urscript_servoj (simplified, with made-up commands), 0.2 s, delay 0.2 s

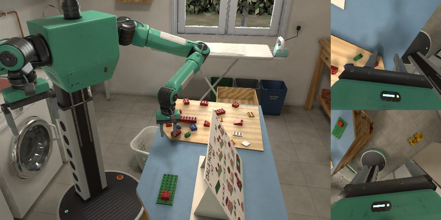R joints 124 74 -107 122 -74 98 -132, 445 -369 413, 0 0 -100, 0 -100 0, 110. L joints 62 49 -95 121 -120 78 35, 425 197 74, 1 0 -100, -65 -76 -1, 49. Torso joints 780. Base. Camera 1193 -569 840, -62 60 -50, 71 71 -2
right: servoj([2.1574, 1.2846, -1.8752, 2.1323, -1.2954, 1.7035, -2.3006])
right: rq_move(0)
left: servoj([1.0899, 0.8621, -1.6568, 2.1113, -2.0919, 1.3603, 0.6131])
left: rq_move(142)
set_torso([0.780])
set_base([0.000, 0.000, 0.0000])

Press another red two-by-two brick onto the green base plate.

right: servoj([2.1564, 1.2838, -1.8760, 2.1318, -1.2967, 1.7028, -2.3006])
left: servoj([1.0071, 1.1618, -1.6838, 2.3217, -2.1914, 1.2907, 0.6401])
set_base([0.000, 0.000, -0.0004])
